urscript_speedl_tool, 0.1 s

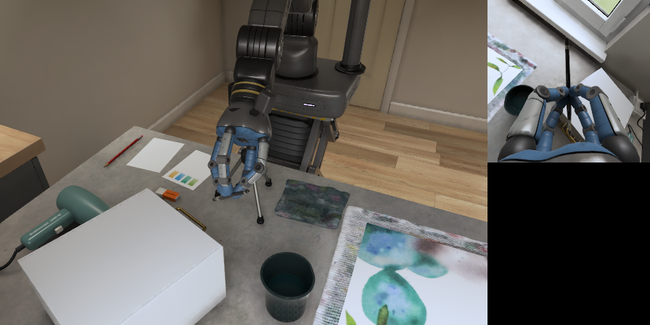R -21 352 412, -19 63 -75, -87 24 43, 6, tips 0 -9 122, 9 0 122, 0 10 122, -10 0 122. Camera 625, -1 59 80, 100 1 0

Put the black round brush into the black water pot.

speedl(in_tool([-0.103, -0.195, 0.089, 0.55, 0.30, 0.90]), a=5)
rq_move(255)
set_thumb([0.000, 0.000, 0.000])
set_index([0.000, 0.000, 0.000])
set_middle([0.000, 0.000, 0.000])
set_ring([0.000, 0.000, 0.000])
